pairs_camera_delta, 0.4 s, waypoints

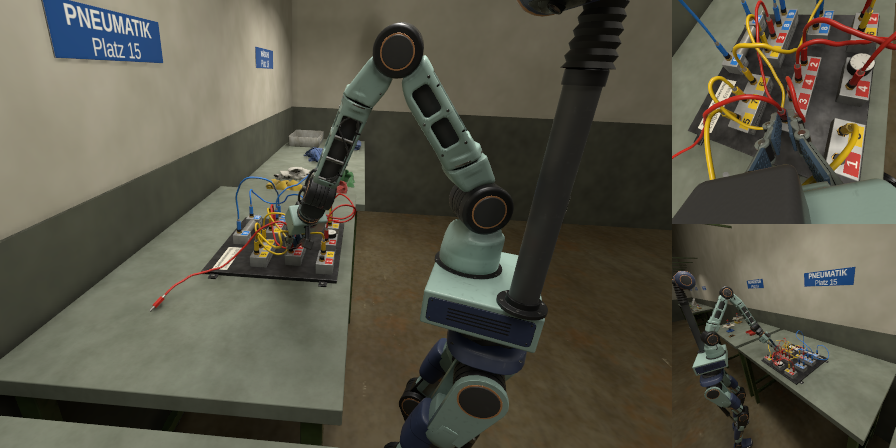R -130 55 1112, -33 45 83, 90 -12 42, 12. Base. Camera 1445, 4 -92 -38

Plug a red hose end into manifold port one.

position x=-1 y=+18 z=+8 rotation rx=-1.6 ry=-0.2 rz=-1.2 grip=-12 | base forward=+0 left=+0 turn_left=+0.0
